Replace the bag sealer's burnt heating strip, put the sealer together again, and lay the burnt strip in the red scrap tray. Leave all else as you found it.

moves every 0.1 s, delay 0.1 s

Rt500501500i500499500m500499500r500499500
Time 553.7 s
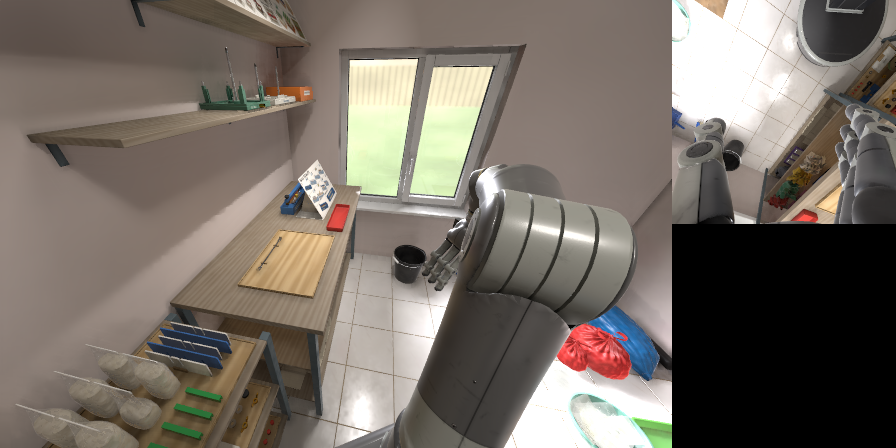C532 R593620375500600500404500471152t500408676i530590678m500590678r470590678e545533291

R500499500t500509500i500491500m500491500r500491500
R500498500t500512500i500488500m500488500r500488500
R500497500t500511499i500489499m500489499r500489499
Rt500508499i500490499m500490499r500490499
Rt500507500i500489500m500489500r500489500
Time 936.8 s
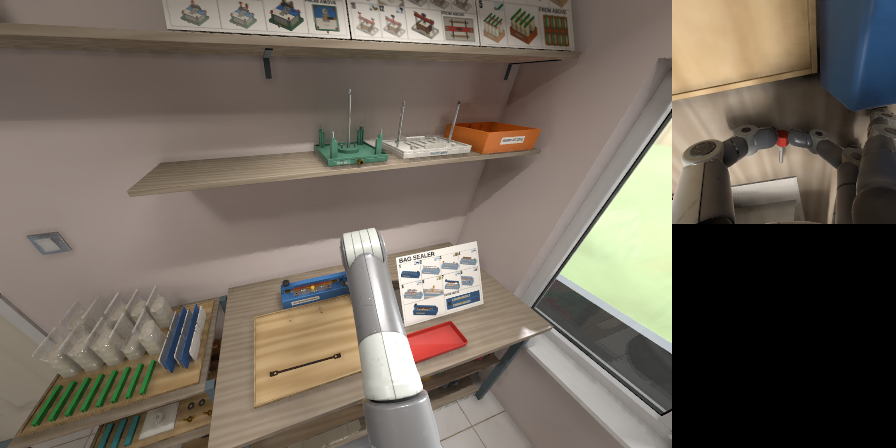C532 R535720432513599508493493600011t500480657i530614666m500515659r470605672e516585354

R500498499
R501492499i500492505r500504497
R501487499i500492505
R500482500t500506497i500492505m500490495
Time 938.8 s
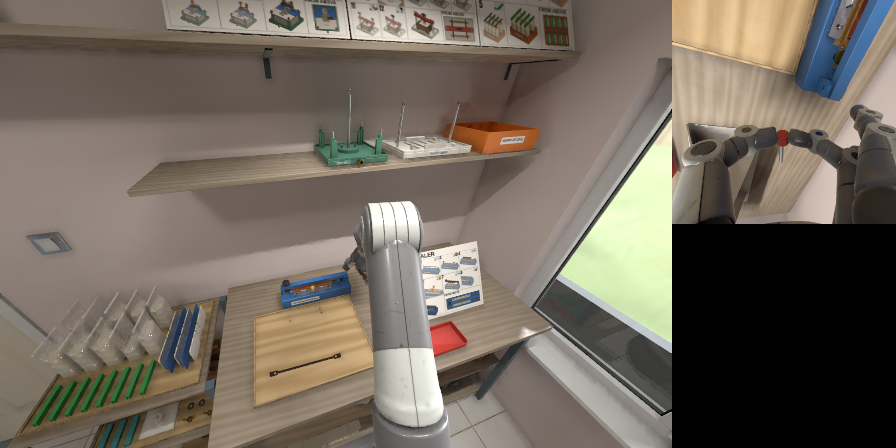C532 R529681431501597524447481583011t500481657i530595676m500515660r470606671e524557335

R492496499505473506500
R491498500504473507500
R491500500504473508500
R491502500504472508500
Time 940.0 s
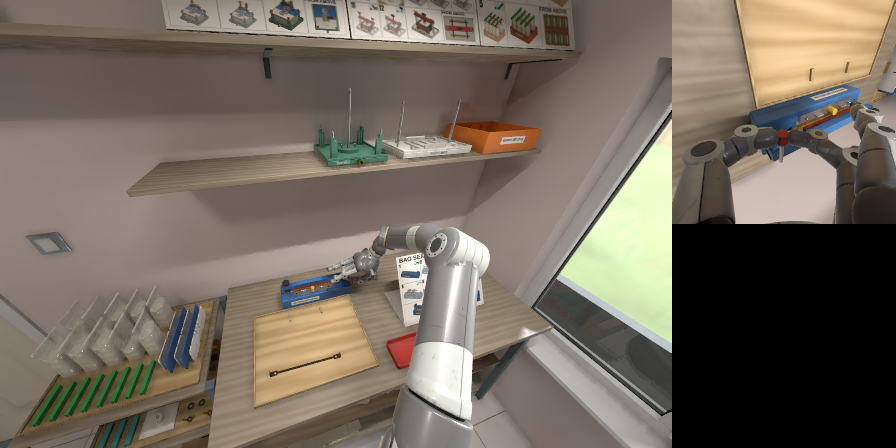C532 R515689431448586500416449481010t500481657i530595676m500514660r470606671e565579344

R497527500499495502500
R499519500t500507497i500499500m500490495
R500508500t500504498m500493497
Rt500504499m500495498
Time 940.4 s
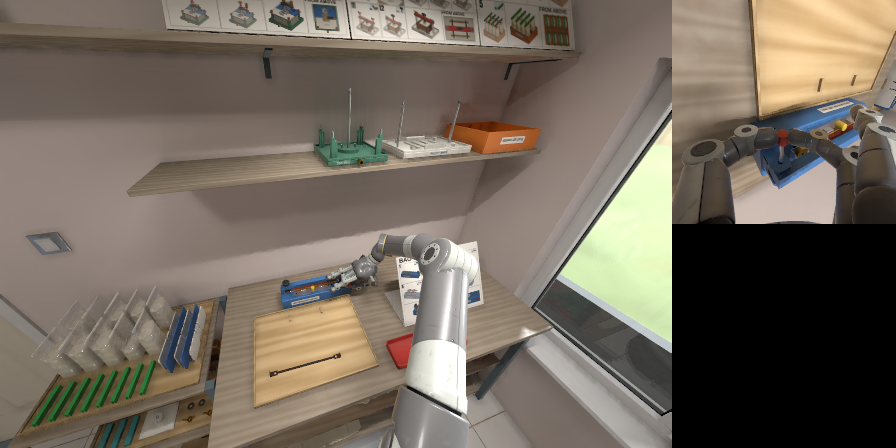C532 R515699431446584495419447475011t500481657i530594677m500515660r470606671e565591350

hold
Ri500501500m500494497
Rt500504498i500501499r500502499
hold
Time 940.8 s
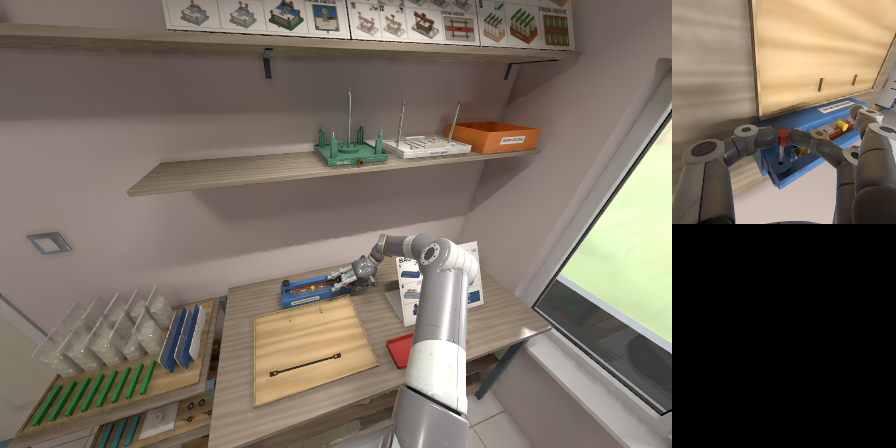C532 R514699431446584496419447475011t500480658i530595676m500515661r470606671e565591350

R500500500500499500500i500502499
R501500501499498500500
R500500503498498499500
R499500505
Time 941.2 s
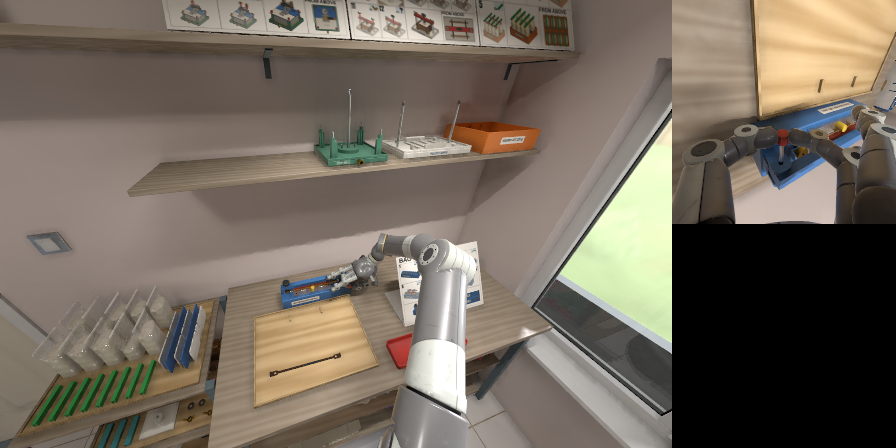C532 R515699432447584493419447474011t500480658i530597675m500515661r470608670e564592351

R497500507
R497500507
R498500508
R498500507
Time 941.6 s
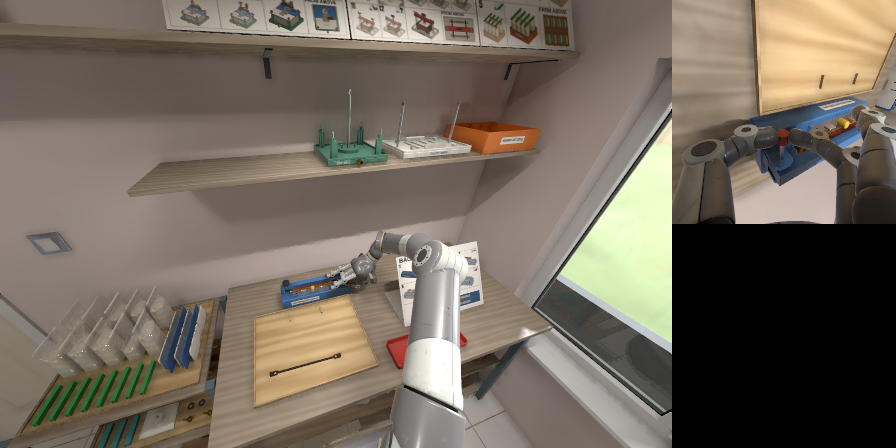C532 R514699434447585493419447474011t500480658i530597675m500515661r470608670e562594352

R497500507
R497500508
R498500508
R498500507
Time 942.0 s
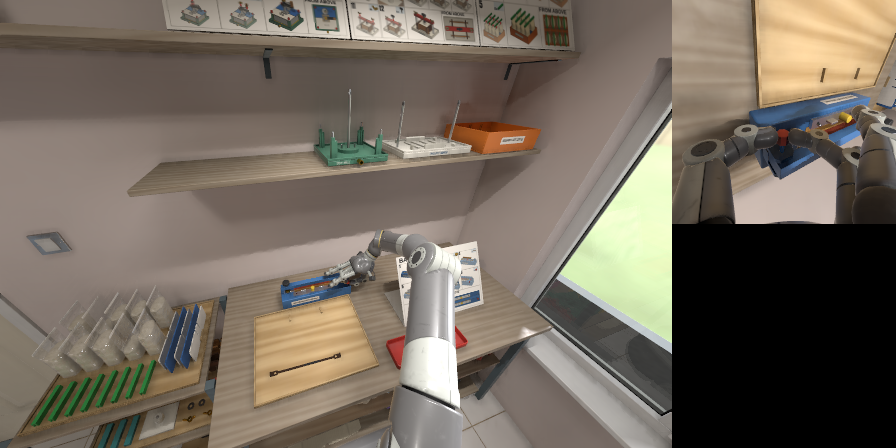C532 R513699438447585493419447474011t500480658i530597675m500515661r470608670e560597354

R497499507
R497500508
R498501506
hold
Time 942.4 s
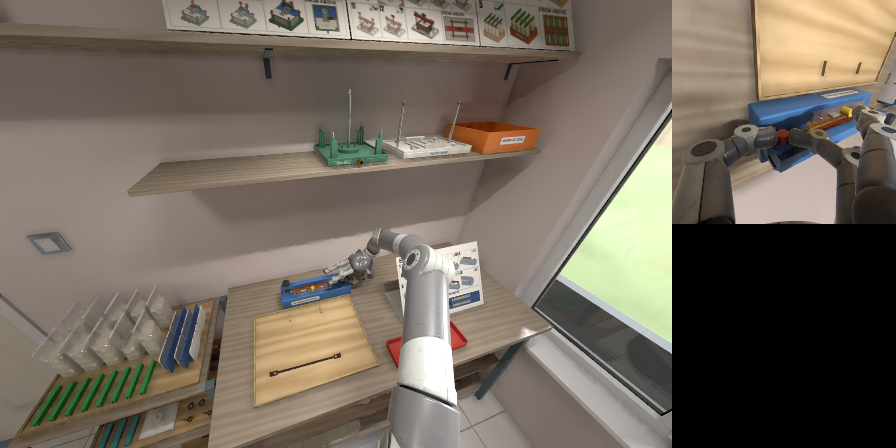C532 R512699441447585493419447474011t500480658i530597675m500515661r470608670e558600356

hold
Ri500499500
hold
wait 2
Rt500503499m500495498
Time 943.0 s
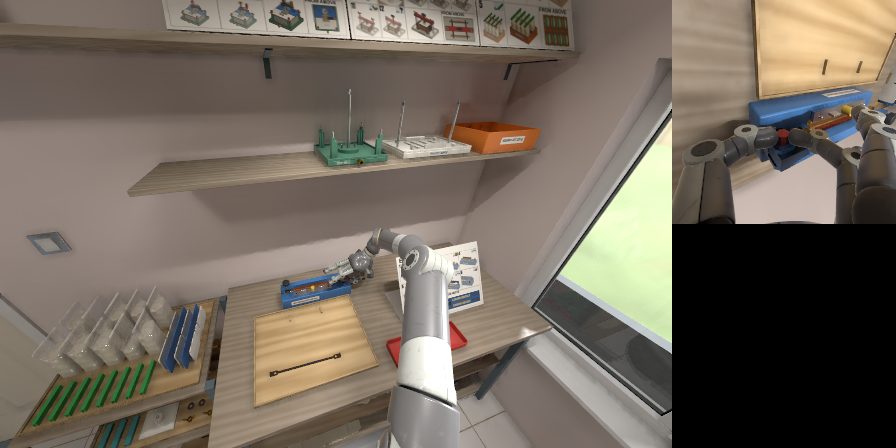C532 R512699441447585493419447474011t500480658i530596675m500515661r470608670e558601356

Rt500501499m500498499
Rt500499500m500501500
Rt500498500m500502500
Rt500496500m500503500
Rt500495500m500504500
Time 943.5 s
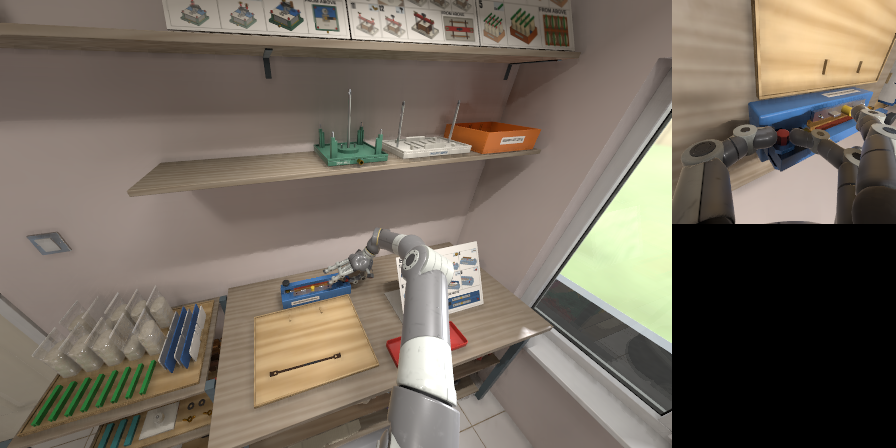C532 R512699441447585493419447474015t500479658i530596675m500517661r470608670e558601356

Rt500494500i500513493m500506499r500508494
Rt500497500i500520489m500504499r500509494
Rt500499500r500509493
Rt500501500i500514490r500508493
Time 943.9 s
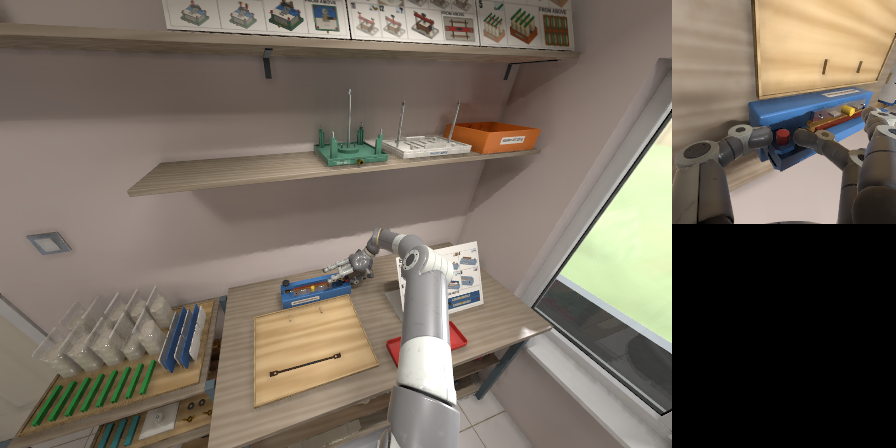C532 R512699441447585493419447474025t500474658i530611668m500522660r470616665e558601356

Ri500511492r500505496
hold
Ri500505496r500505496
Rr500505495
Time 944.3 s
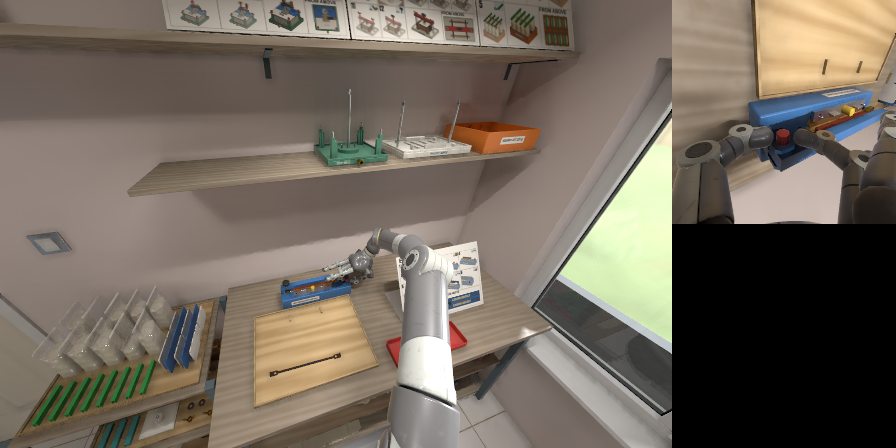C532 R512699441447585493419447474024t500475658i530623658m500523660r470621661e558601356

R501498500i500501499r500504496
R501489499r500504496
R500478499
R499473500
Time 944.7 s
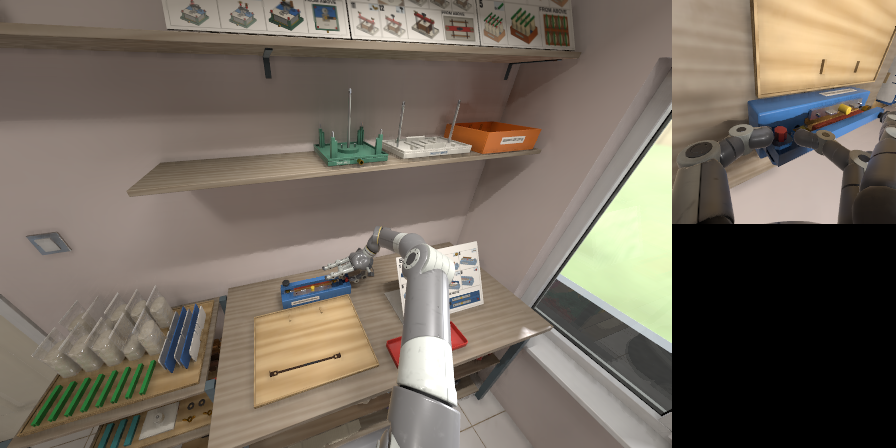C532 R512694441447585493419447474024t500475658i530624657m500523660r470621660e558597355

R500473500
R500477500
R500481500r500505496
R500490500
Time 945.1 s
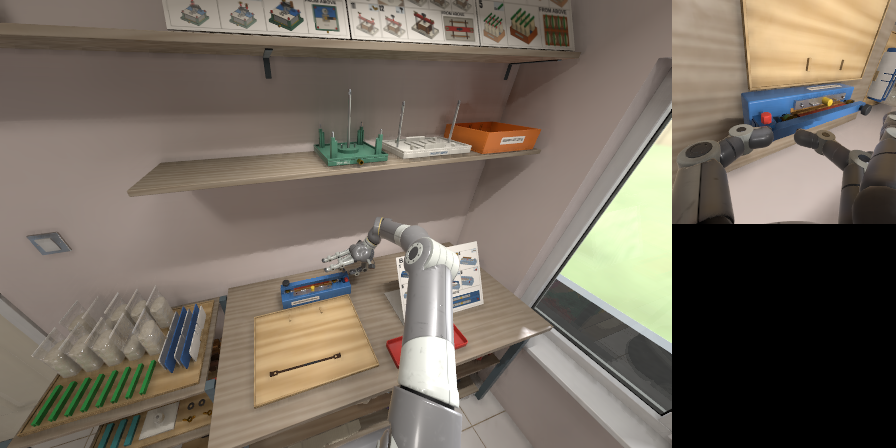C532 R512684441447585493419447474024t500475658i530624657m500523660r470622660e557592354

Rr500503497
R500500500
hold
Rt500500501
Rt500493508i500496504m500508507r500495504
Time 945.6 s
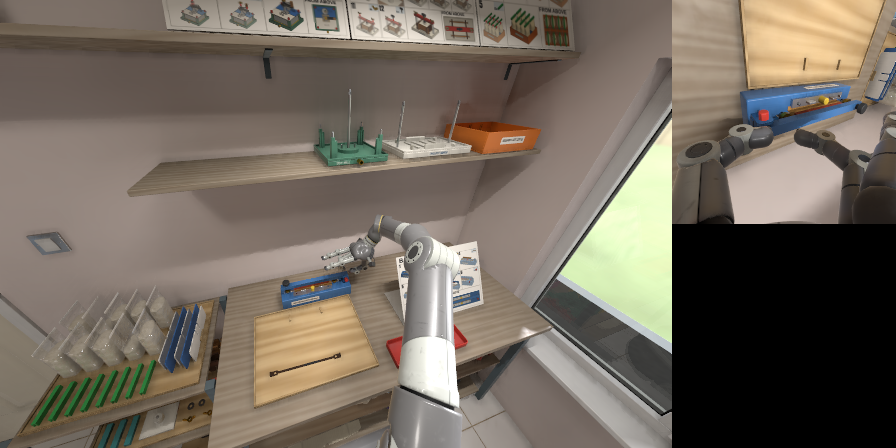C532 R512683441447585493419447474024t500475658i530624657m500523660r470625657e557591353

Rt500473519i500485512m500529518r500485512
Rt500449520i500475517m500546519r500474518
Rt500444511i500477515m500552510r500472517
Ri500480510r500479511
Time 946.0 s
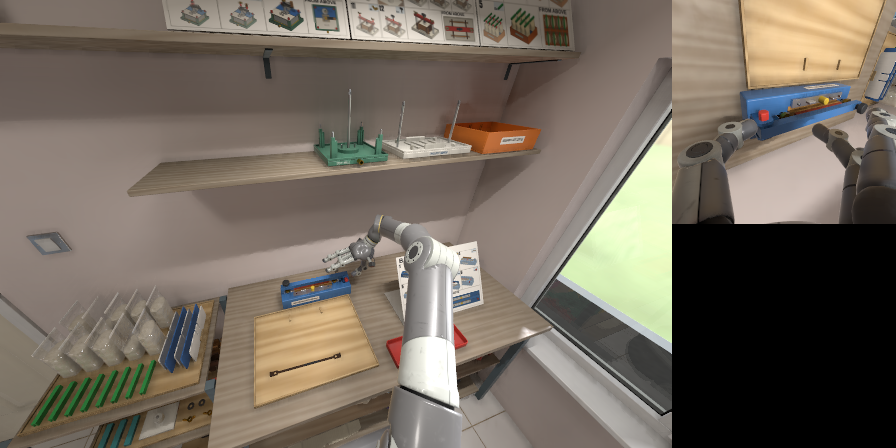C532 R512683441447585493419447474095t500441679i530606671m500559680r470606671e557591353

Rt500478496i500488505
Rt500490497m500511498
hold
R500497499t500501499i500495500m500498499r500495500
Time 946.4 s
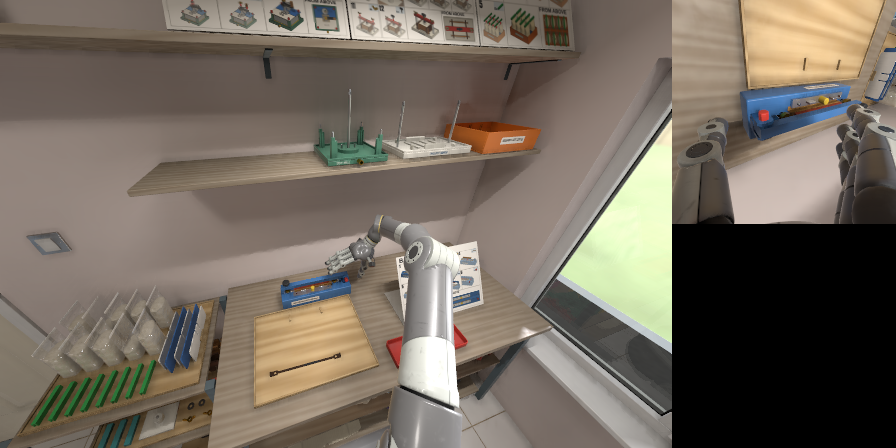C532 R512683441447585493419447474152t500409677i530591678m500588679r470591678e557591353

R499483499t500511499i500488500m500489500r500488500
R496468499500502500500i500488500m500489499
R490460496500505498500t500509499i500489500m500490499r500490499
R482459493500508496500t500508500i500489500m500489500r500489500
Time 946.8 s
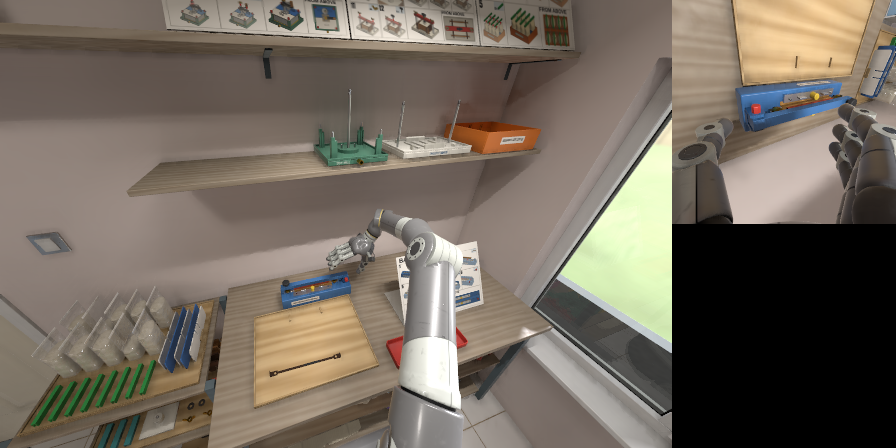C532 R510671440448585495417448477134t500419676i530577678m500576678r470578678e556583350

R471465489500514494500t500507500i500490500m500495500r500489500
R462473485500518493500t500507500i500496500m500495500r500495500
R455483483499521492500t500507500i500496500m500496500r500496500
R453492483498523491500t500497500i500499500m500498500r500499500
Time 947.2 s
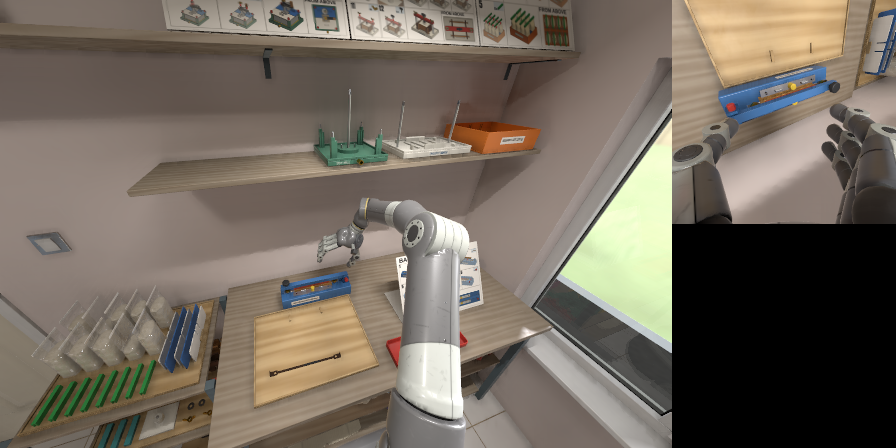C532 R497660436456589506410456497120t500426676i530569678m500570678r470569678e549567342

R451497483497523490500t500502500i500495500m500496500r500495500
R451498483497523491500t500503499i500499500m500499500r500499500
R451499483496524491500t500503500m500499500
R451500483495524491500t500508500i500497500m500496500r500497500
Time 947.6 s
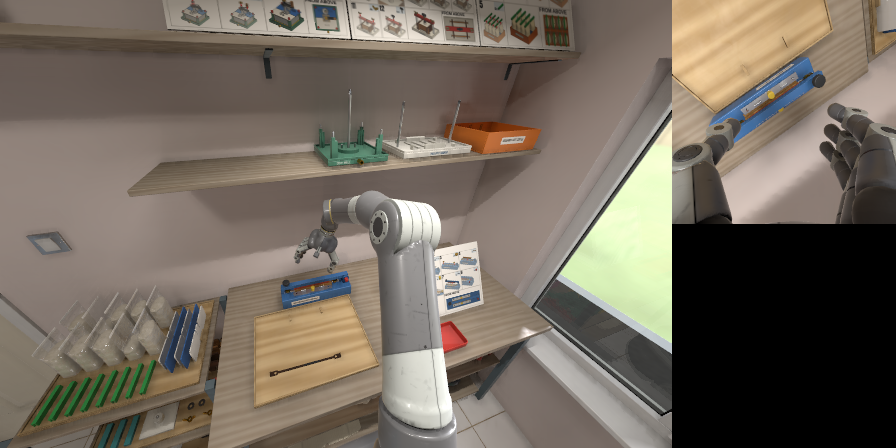C532 R475659428472595515410469532114t500429676i530566678m500567678r470566678e530555334

R450499484495523492500t500501500i500499500m500499500r500499500
R451500484494523493500t500505500i500498500m500497500r500498500
R452500484493524493500t500499499i500502500m500502500r500502500
R452500485492524494500
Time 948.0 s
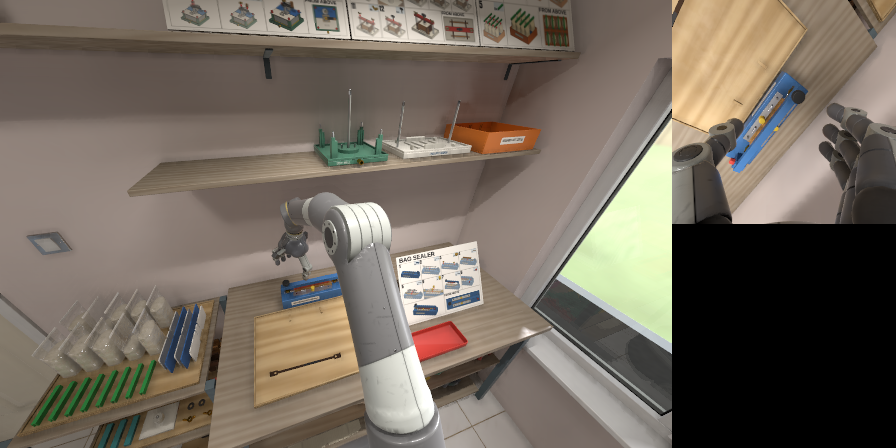C532 R454658421489599513426483565108t500433676i530564678m500564678r470564678e508555331

R452500485492523495500
R456502486492521496500t500499500
R467507489494515497500
R479512493496510498500
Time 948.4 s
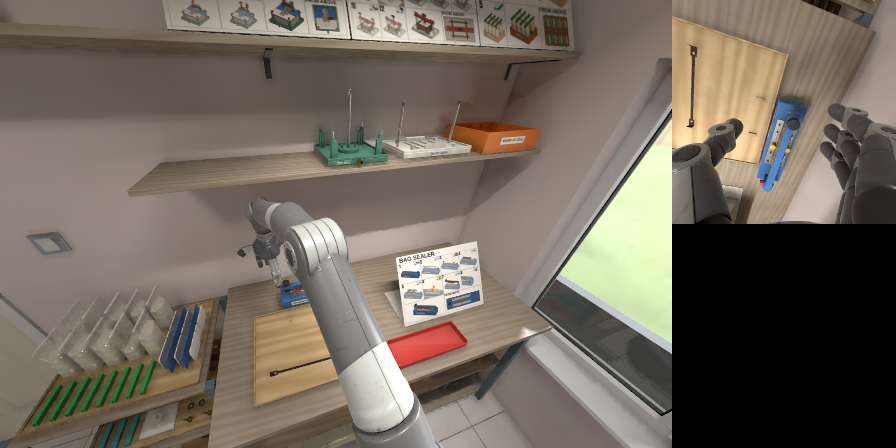C532 R434659414499600502452497587111t500431676i530566678m500566678r470566678e490565333

R490509497
hold
hold
hold
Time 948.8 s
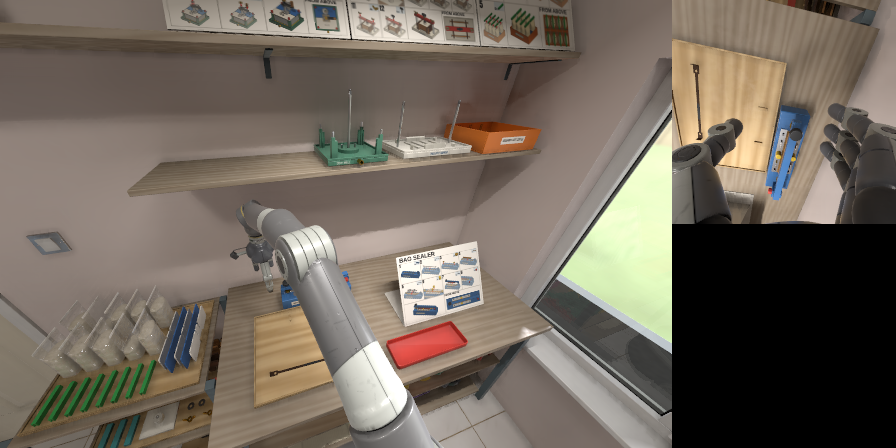C532 R430662413501600500457500590112t500431676i530566678m500566678r470566678e485571334

hold
B499500504
B498500512
B496500521
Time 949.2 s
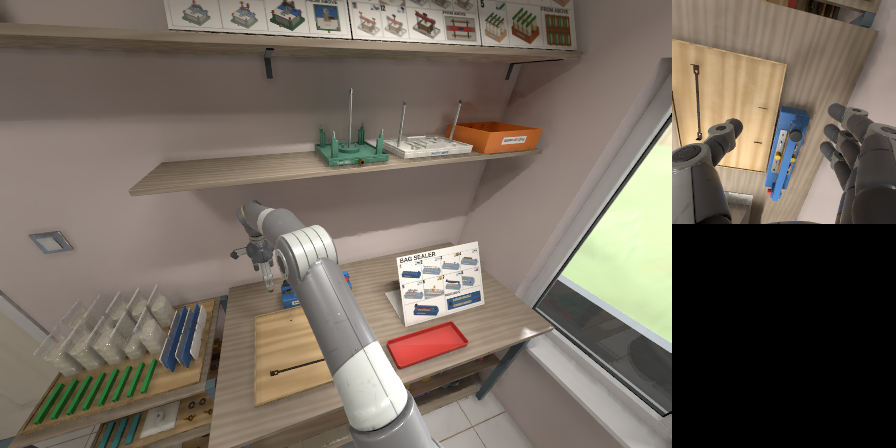C532 R430662413500600500457500590112t500431676i530566678m500566678r470566678e485570334

R499500499 B495500529
R499500499 B493500536
B492500544
B491500551
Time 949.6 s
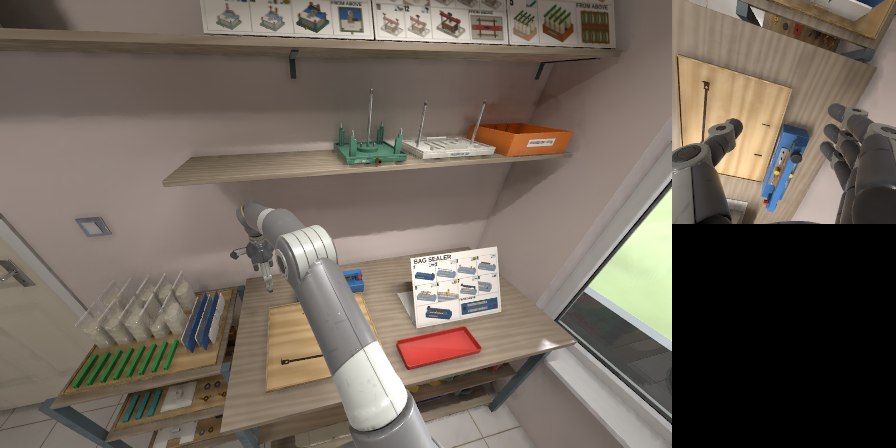C532 R430662413500600500457500590112t500431676i530566678m500566678r470566678e486570335

R499499499 B490499557
B488499563
B487499567
R500500499 B486499571
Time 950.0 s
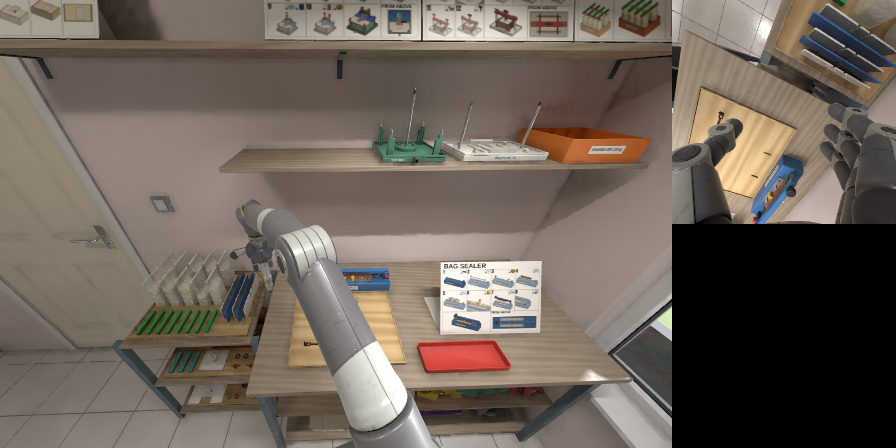C532 R429662413500600500457500590112t500431676i530566678m500566678r470566678e487570336

B486499575
B486499577
B485499579
B485499580
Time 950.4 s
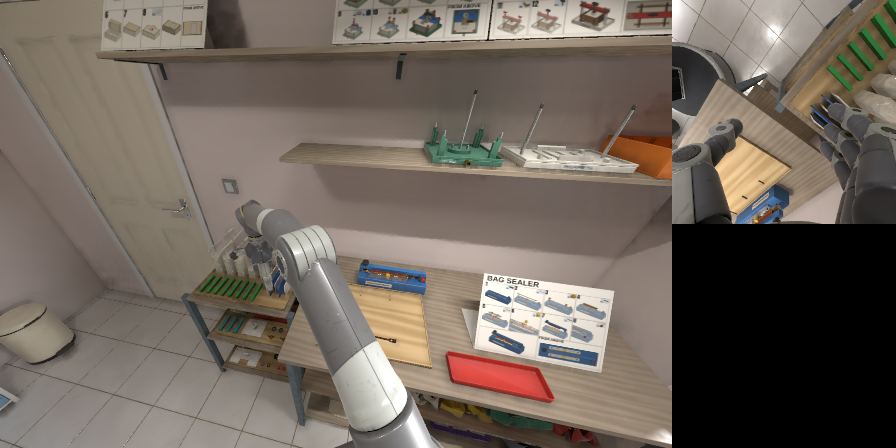C532 R429662413500600500457500590112t500431676i530566678m500566678r470566678e487570336

R500499499 B485499580
B485499579
B486499577
B487499574
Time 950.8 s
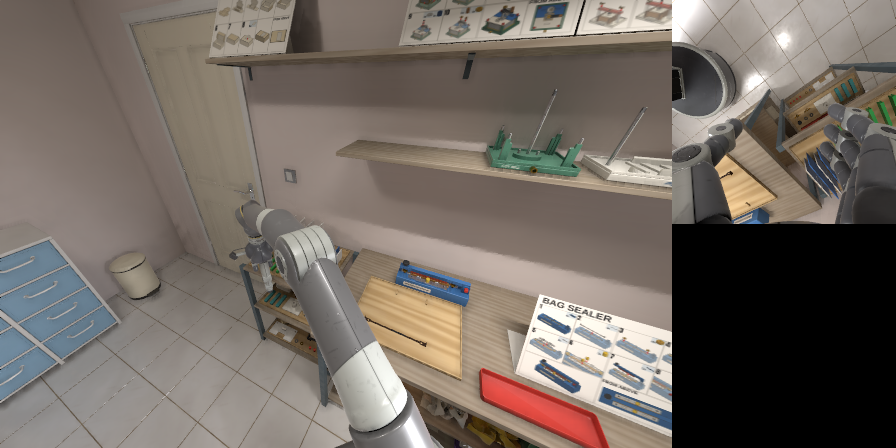C532 R429662413501600500457500590112t500431676i530566678m500566678r470566678e485570334

B487499571
B487499567
R501499500 B488499561
B490499555
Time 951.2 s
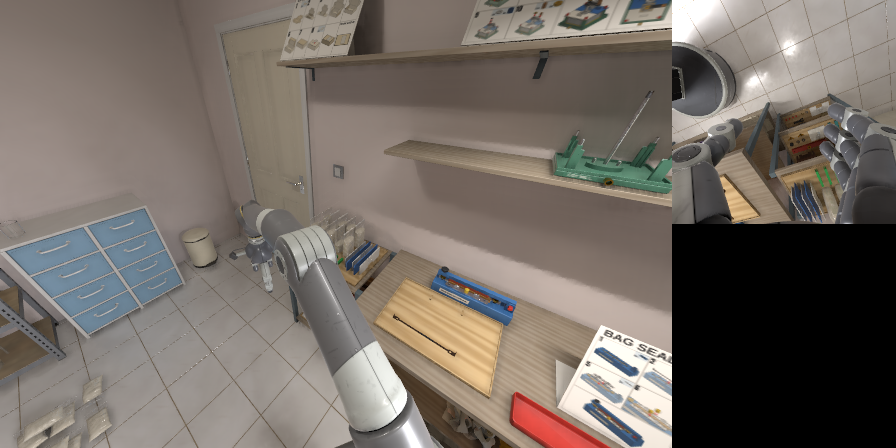C532 R429662413501600500457500590112t500431676i530566678m500566678r470566678e485570334

B491499549
R501501501 B492499542
B493499534
B495500527
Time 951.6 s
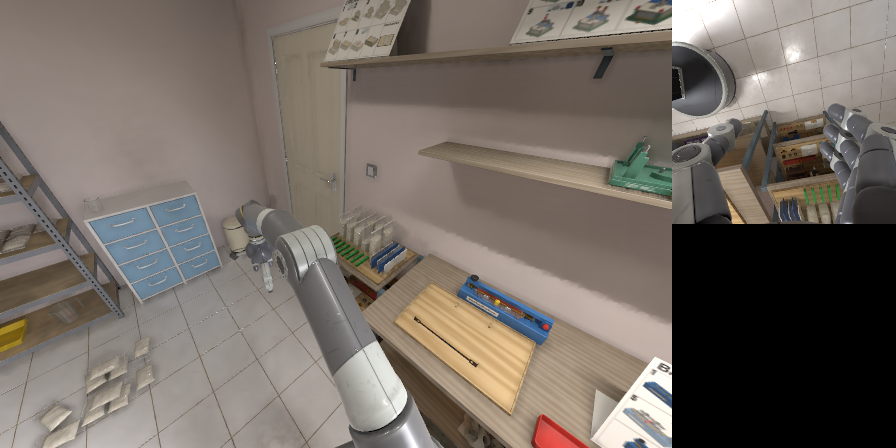C532 R430662413501600500457500590112t500431676i530566678m500566678r470566678e485570334

R501500501 B497500519
R501500501 B498500511
R502500501 B498500502
B495500492
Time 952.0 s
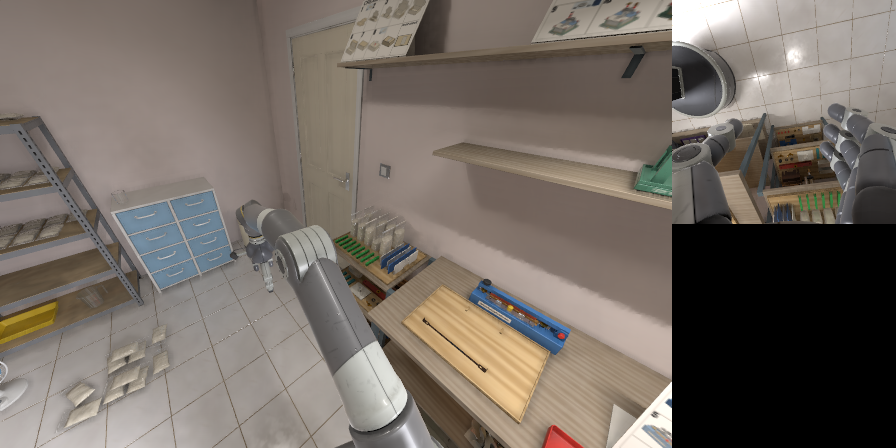C532 R430662413501600500457500590112t500431676i530566678m500566678r470566678e485570334

B488500480
B480500469
R502498499 B473501458
R502499500500501501500 B468501448
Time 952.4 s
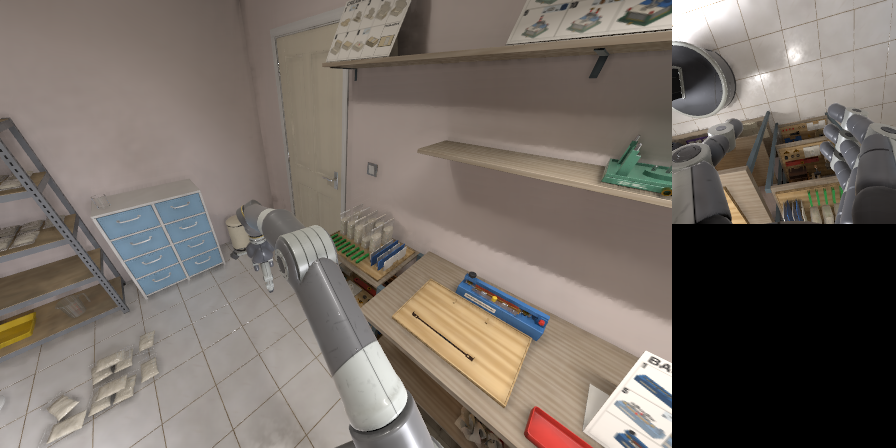C532 R430662413501600500457500590112t500431676i530566678m500566678r470566678e483570335

B463502441
R501500500500500500500 B458502434
B454503430
R500499499 B451503426
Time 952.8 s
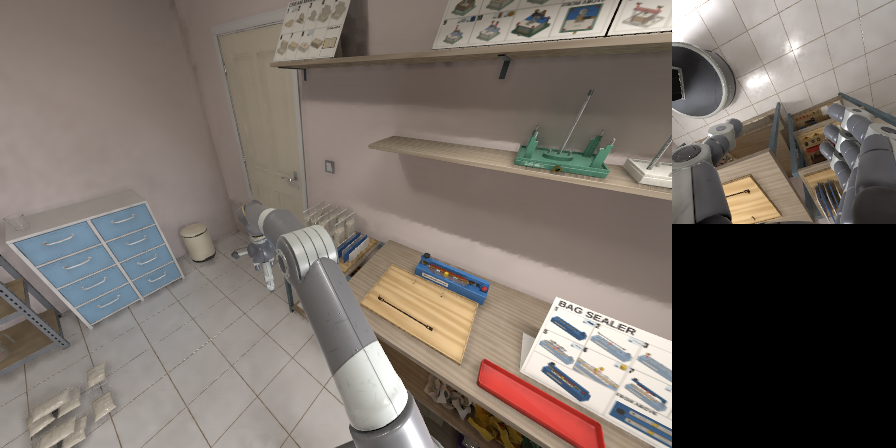C532 R430662413500600500457500590112t500431676i530566678m500566678r470566678e485570334

B450503424
B450504423
B451504423
B453503429
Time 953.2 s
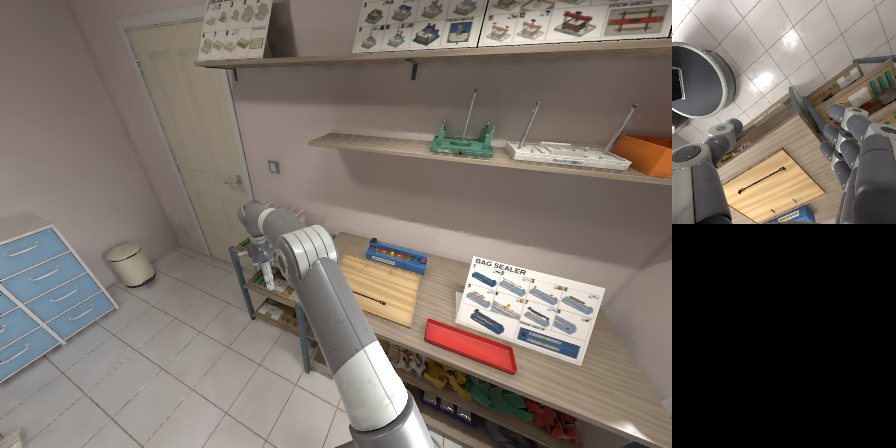C532 R431662413500600500458500591112t500431676i530566678m500566678r470566678e482570335

B456503434
B460503439
B464502446
R499500500 B470502456
